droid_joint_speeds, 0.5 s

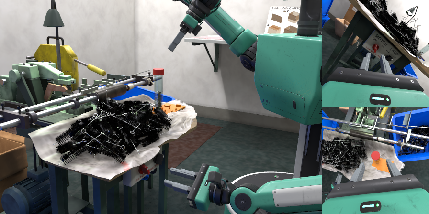R joints 140 33 -108 118 -82 91 -77, 515 -154 923, 51 -25 -82, -44 -90 0, 65. L joints 55 57 -83 98 -133 -21 -130, 657 184 599, 62 -78 1, -67 -53 51, 30. Torso joints 306. Base. Camera 993 926 1030, -36 -89 -27, -93 37 2

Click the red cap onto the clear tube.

[0.02, -0.01, 0.02, -0.01, 0.04, 0.02, -0.01, 0.41, 0.00, 0.00, 0.00, 0.00, 0.00, 0.00, 0.00, 0.73, 0.000, 0.000, 0.000, 0.000]
